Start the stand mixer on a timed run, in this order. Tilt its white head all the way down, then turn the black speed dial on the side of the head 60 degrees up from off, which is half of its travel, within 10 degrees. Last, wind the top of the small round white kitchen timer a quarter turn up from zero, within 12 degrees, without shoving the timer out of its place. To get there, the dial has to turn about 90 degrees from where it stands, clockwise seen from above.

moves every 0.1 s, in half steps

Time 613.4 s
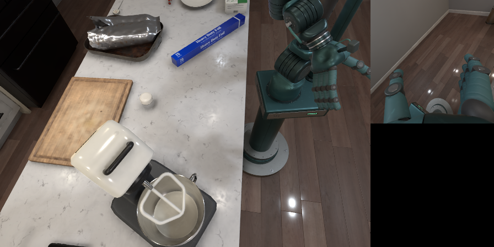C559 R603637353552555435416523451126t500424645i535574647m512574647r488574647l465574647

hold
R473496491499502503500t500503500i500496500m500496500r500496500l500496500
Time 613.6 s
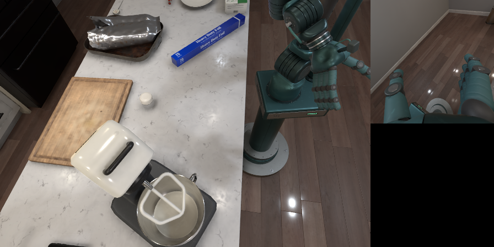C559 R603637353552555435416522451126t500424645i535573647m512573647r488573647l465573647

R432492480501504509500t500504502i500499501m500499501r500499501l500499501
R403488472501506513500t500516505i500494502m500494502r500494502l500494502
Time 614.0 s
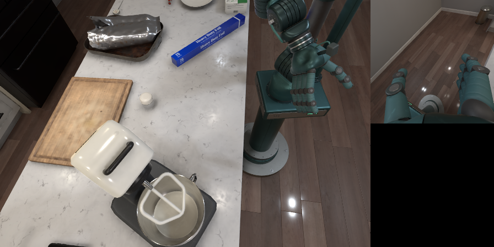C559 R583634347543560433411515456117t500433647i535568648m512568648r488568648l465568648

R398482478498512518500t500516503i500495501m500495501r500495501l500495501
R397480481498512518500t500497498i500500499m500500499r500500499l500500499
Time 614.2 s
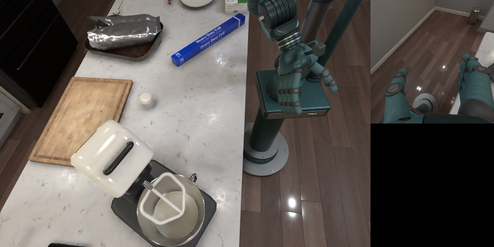C559 R571632345536562431409508460112t500437648i535567648m512567648r488567648l465567648

R397478481496514517500t500506501i500497500m500497500r500497500l500497500
R396478484495514518500t500491496i500503498m500503498r500503498l500503498
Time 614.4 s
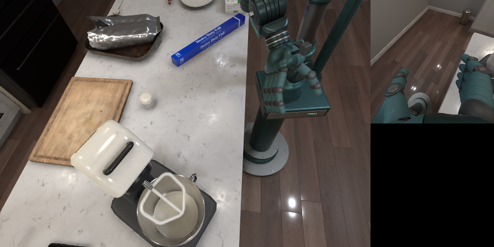C559 R560630343529563428407502464112t500436647i535567647m512567647r488567647l465567647

R399476487495514518500i500502499m500502499r500502499l500502499
R398476490495514518500
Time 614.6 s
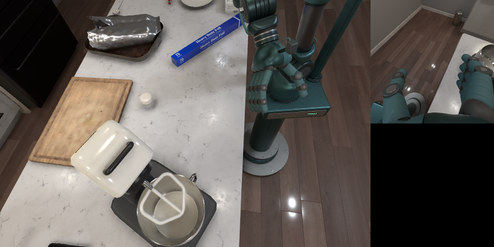C559 R549627341521564426405495469118t500432646i535568647m512568647r488568647l465568647

R398476490494512516500
R398476490494512516500
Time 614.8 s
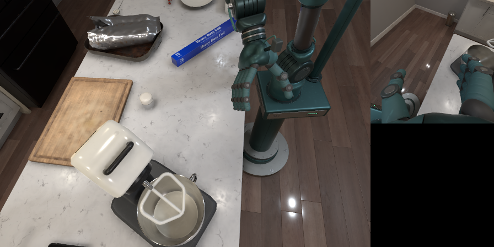C559 R538624340515563424404489473120t500430645i535568647m512568647r488568647l465568647

R396474491494512516500
R399474491494512516500
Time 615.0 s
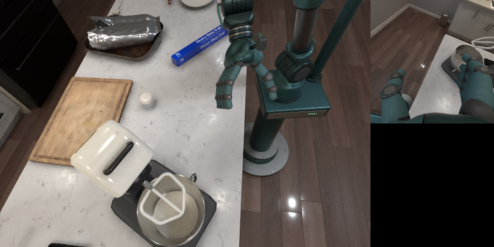C559 R527622339508562422404483477121t500429644i535569647m512569647r488569647l465569647

R396476491494512516500
R396476491491514515500
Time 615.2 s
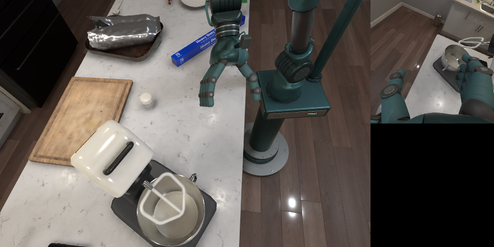C559 R515619338501561421404477481121t500429644i535569647m512569647r488569647l465569647

R396476491491514515500
R396474491489514516500
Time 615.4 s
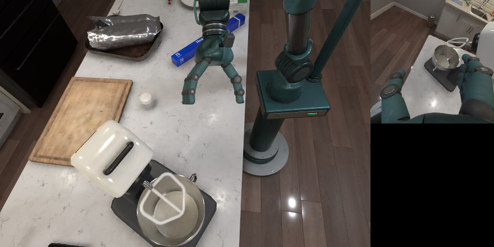C559 R504616337494558419405471487121t500429644i535569647m512569647r488569647l465569647

R395476489489512516500
R399478487489512516500
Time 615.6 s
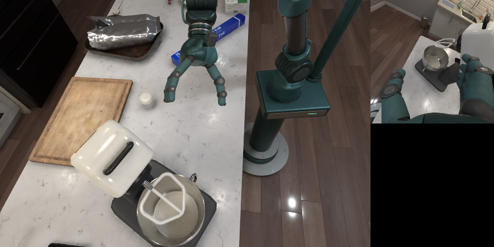C559 R493614336487554417407465492121t500429644i535569647m512569647r488569647l465569647

R398480482489512516500
R399482477489512516500
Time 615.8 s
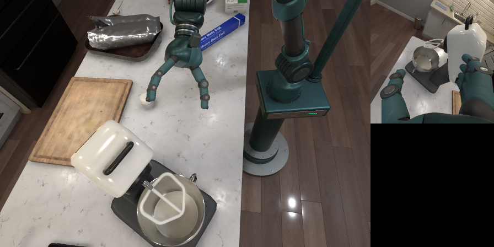C559 R482611334480550416409460497121t500429644i535569647m512569647r488569647l465569647

R397486474489512516500
R401488469489512516500
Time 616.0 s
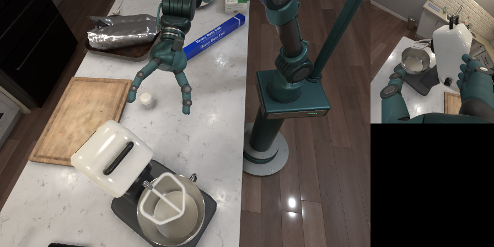C559 R471610331474546415411454502121t500429644i535569647m512569647r488569647l465569647

R408494464489510516500
R421498463490508514500
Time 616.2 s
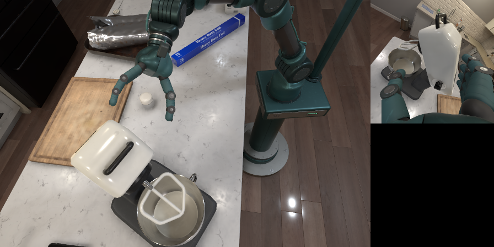C559 R461609327469541414414450507121t500429644i535569647m512569647r488569647l465569647

R437502465493506512500
R458500475495504508500
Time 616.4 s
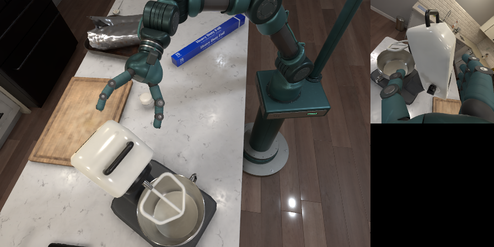C559 R455610324466539414416447509121t500429644i535569647m512569647r488569647l465569647

R481500489
R496498498498502501500
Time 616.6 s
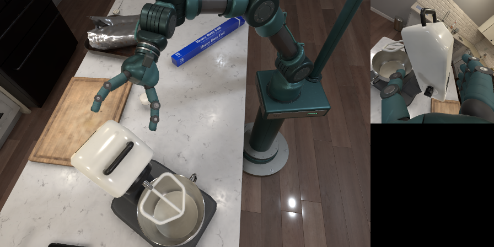C559 R453609323465538414416446510121t500429644i535569647m512569647r488569647l465569647

hold
hold
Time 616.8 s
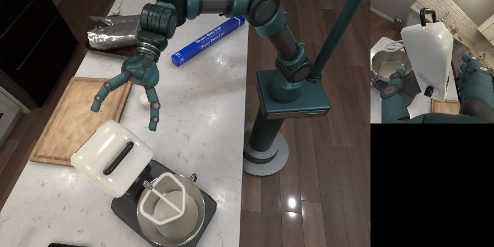C559 R453609323465537414416446511121t500429644i535569647m512569647r488569647l465569647

R499508484
R494520458
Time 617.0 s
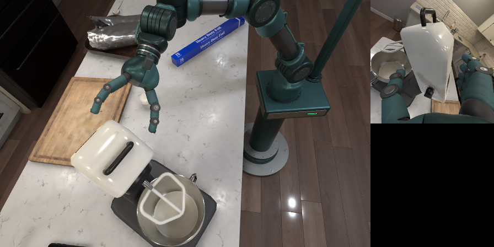C559 R453610322465537414416446511121t500429644i535569647m512569647r488569647l465569647

R497526452
R504524466501500502500
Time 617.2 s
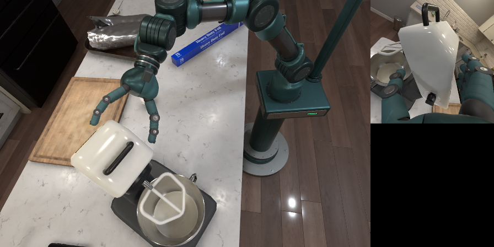C559 R453613316465538414416446510121t500429644i535569647m512569647r488569647l465569647

R524518478509496506500
R536518479520492513500
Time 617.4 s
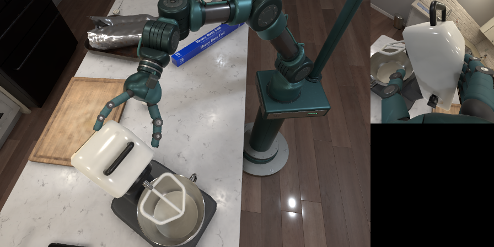C559 R455615314465540415418443507123t500429644i535572645m512571646r488571646l465570646

R549518476528488518500
R555522471532484520500
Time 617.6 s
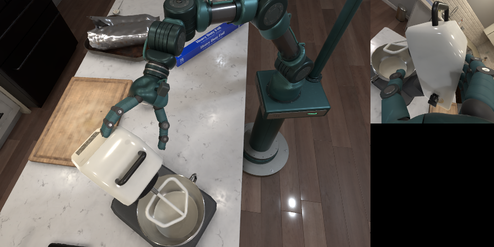C559 R460618311466546418422438498124t500429644i535572645m512572645r488571646l465571646

R552526474534486519500i500495502m500496502r500497501
R550530477534488519500i500495502m500496502r500497501
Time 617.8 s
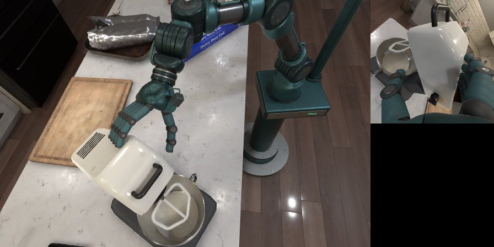C559 R465620309466553423426434487123t500429644i535571646m512571646r488571646l465570646

R550534477535488518500i500495502m500496502r500497502l500497501
R545536478538490518500i500494502m500495501r500496501
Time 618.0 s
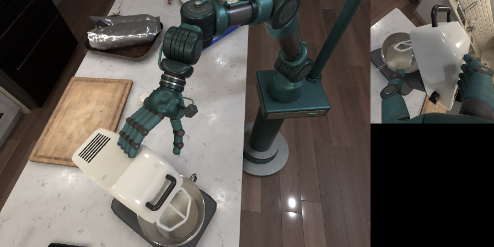C559 R470624307465560428432431476123t500429644i535571646m512570647r488570646l465570646

R544542479538492518500m500495501r500496501l500498501
R542544480537494517500r500497501
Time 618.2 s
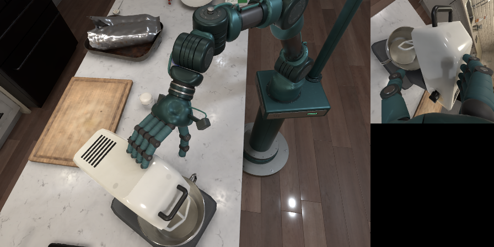C559 R474628305462567436437431465122t500429644i535570646m512569647r488569647l465569647

R537542483536494515500
R529540486532496513500
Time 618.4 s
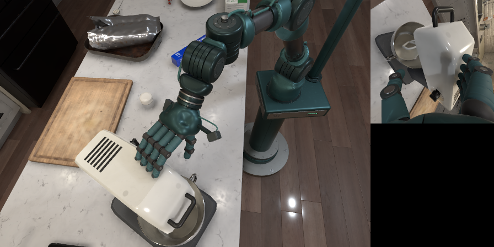C559 R478632303460572443441432456122t500428644i535569647m512569647r488568647l465569647

R524536489526498511500i500496501l500501500
R519530493521500510500
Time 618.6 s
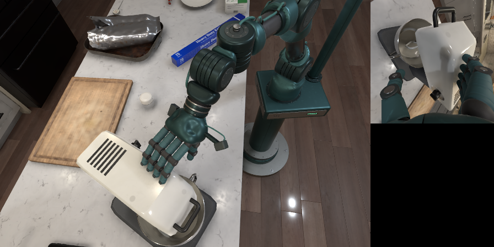C559 R480636302457575449444434450122t500428644i535569647m512568647r488568647l465569647

R514522496516500506500
R509518496510500505500i500497501m500499500r500500499
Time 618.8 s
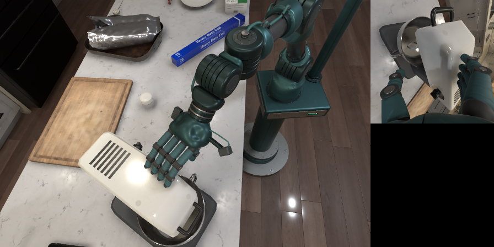C559 R481638302455576453446435447120t500428644i535566647m512566647r488567647l465570647

R506510498508500505500i500502500m500502500r500501499l500499500
Ri500503499r500502499
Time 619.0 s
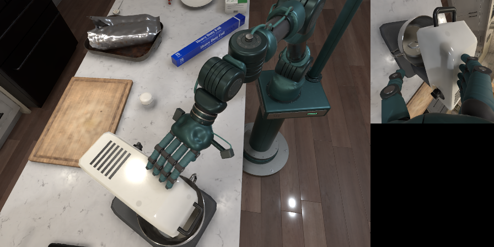C559 R482639302454576454447435445120t500429644i535567647m512567647r488567647l465570647

R500502500i500502499m500502500
hold
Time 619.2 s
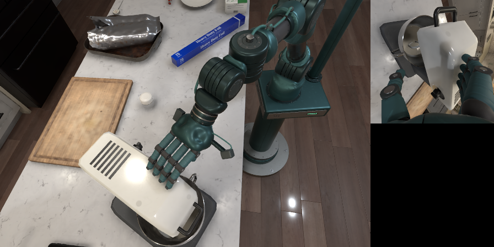C559 R482639302454576455447436445122t500429644i535569647m512569647r488568646l465569647

hold
R501490502497504499500
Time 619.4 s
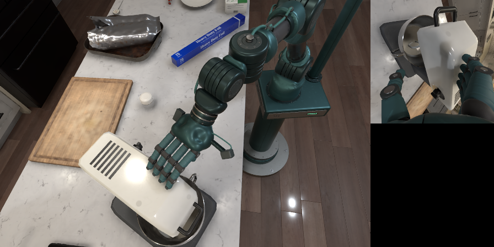C559 R482639302454576455447436445122t500429644i535569646m512569647r488569646l465569647

R504472507492510498500
R503464512485516495500
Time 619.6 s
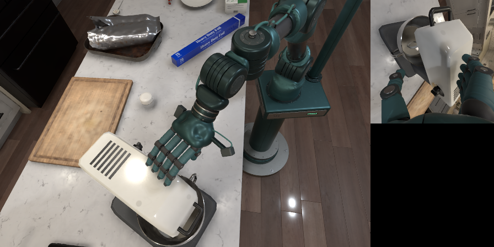C559 R482635303452575454444434450122t500429644i535569646m512569647r488569646l465569647

R498470516481522493500t500501500i500499500m500501500r500499500
R493478519478526492500t500504500i500496500m500497500r500496500l500497500
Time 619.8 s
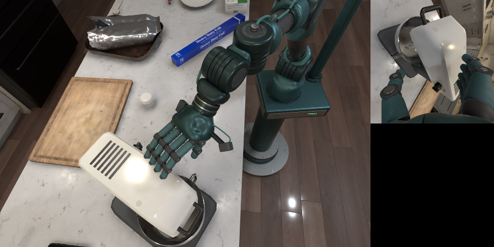C559 R482632305451573453438432461121t500429644i535568647m512570647r488568647l465568647

R488484522478528492500t500508500i500493500m500493500r500492500l500493500
R482492524478528492500t500510500i500490500m500490500r500490500l500490500
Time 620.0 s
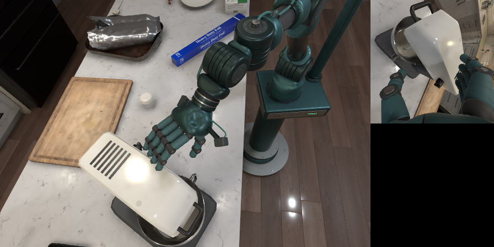C559 R480631307448571452432432473111t500434645i535563647m512564647r488562647l465563647

R479498523478528492500t500510500i500489500m500490500r500490500l500490500
R480502525477528491500t500508500i500489500m500490500r500489500l500490500
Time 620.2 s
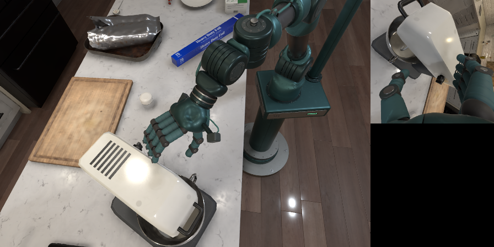C559 R478631309445569452429432483102t500438645i535558647m512560647r488558647l465559647

R479506523477526491500t500506500i500495500m500489500r500495500l500489500
R479506526478526492500t500506500i500495500r500495500l500496500
